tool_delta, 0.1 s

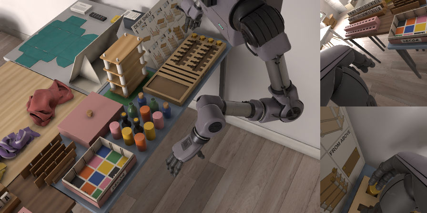R 54 1269 1738, -27 96 -9, 58 23 78, 43, tips 15 18 124, 23 76 125, 5 76 125, -11 40 66, -27 37 59. L -7 1055 671, 8 100 -4, 97 -7 23, 96, tips 15 12 123, 26 -105 124, 5 -106 125, -16 -106 122, -40 -102 103. Base. Camera 1377, -7 75 66, 100 9 0

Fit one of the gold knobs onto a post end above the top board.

R491532497479498491499t500500500i500499500m500499500r500500500l500500500 L500500500t500500500 B500500500
